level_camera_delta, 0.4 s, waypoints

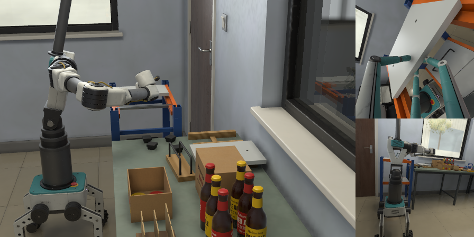R -195 736 2405, -13 52 84, 8 85 -52, 9, tips 0 -17 194, 3 8 200, -3 8 200. Base. Camera 1620, 0 34 94, 100 1 0

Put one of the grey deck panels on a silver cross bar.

R499511500496500499526t500520496i469476481m531476480 B500500500
